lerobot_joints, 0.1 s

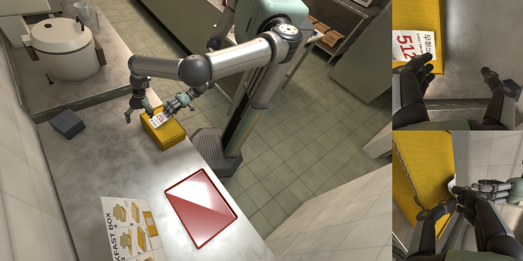R joints 13 13 -82 90 42 -23 20, 466 136 926, 81 47 -35, 30 17 94, 0, tips 0 -11 143, 23 -2 145, 0 4 146, -23 0 145. L joints 85 24 -112 72 -65 -4 -10, 615 190 957, 8 6 -99, 87 49 10, 96, tips 0 58 145, 23 -56 146, 0 -57 147, -23 -56 147. Torso joints 910. Base. Camera 527 842 1780, -20 -55 -81, -98 13 15
{"right_j1.pos": 12.9, "right_j2.pos": 13.3, "right_j3.pos": -81.6, "right_j4.pos": 89.6, "right_j5.pos": 42.4, "right_j6.pos": -22.7, "right_j7.pos": 20.4, "right_grip.pos": 0, "right_thumb_x.pos": 0.0, "right_thumb_y.pos": -11.4, "right_thumb_z.pos": 142.7, "right_index_x.pos": 23.0, "right_index_y.pos": -1.5, "right_index_z.pos": 144.5, "right_middle_x.pos": 0.0, "right_middle_y.pos": 3.6, "right_middle_z.pos": 145.9, "right_ring_x.pos": -23.0, "right_ring_y.pos": -0.1, "right_ring_z.pos": 144.7, "left_j1.pos": 84.7, "left_j2.pos": 23.5, "left_j3.pos": -111.9, "left_j4.pos": 72.4, "left_j5.pos": -65.0, "left_j6.pos": -3.5, "left_j7.pos": -10.2, "left_grip.pos": 76, "left_thumb_x.pos": 0.0, "left_thumb_y.pos": 57.5, "left_thumb_z.pos": 145.2, "left_index_x.pos": 23.0, "left_index_y.pos": -56.1, "left_index_z.pos": 146.4, "left_middle_x.pos": 0.0, "left_middle_y.pos": -56.5, "left_middle_z.pos": 146.7, "left_ring_x.pos": -23.0, "left_ring_y.pos": -55.6, "left_ring_z.pos": 146.8, "t1.pos": 910.3, "forward.pos": 0.0, "left.pos": 0.0, "turn_left.pos": 0.0}

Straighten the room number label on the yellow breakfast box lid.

{"right_j1.pos": 12.9, "right_j2.pos": 13.3, "right_j3.pos": -81.6, "right_j4.pos": 89.6, "right_j5.pos": 42.4, "right_j6.pos": -22.7, "right_j7.pos": 20.4, "right_grip.pos": 0, "right_thumb_x.pos": 0.0, "right_thumb_y.pos": -8.6, "right_thumb_z.pos": 141.5, "right_index_x.pos": 23.0, "right_index_y.pos": -1.4, "right_index_z.pos": 144.1, "right_middle_x.pos": 0.0, "right_middle_y.pos": 0.1, "right_middle_z.pos": 144.5, "right_ring_x.pos": -23.0, "right_ring_y.pos": -1.0, "right_ring_z.pos": 144.2, "left_j1.pos": 84.5, "left_j2.pos": 23.8, "left_j3.pos": -111.9, "left_j4.pos": 72.8, "left_j5.pos": -64.8, "left_j6.pos": -3.8, "left_j7.pos": -10.1, "left_grip.pos": 76, "left_thumb_x.pos": 0.0, "left_thumb_y.pos": 57.1, "left_thumb_z.pos": 145.1, "left_index_x.pos": 23.0, "left_index_y.pos": -55.7, "left_index_z.pos": 146.5, "left_middle_x.pos": 0.0, "left_middle_y.pos": -56.1, "left_middle_z.pos": 146.8, "left_ring_x.pos": -23.0, "left_ring_y.pos": -55.9, "left_ring_z.pos": 146.8, "t1.pos": 910.3, "forward.pos": 0.0, "left.pos": 0.0, "turn_left.pos": 0.0}
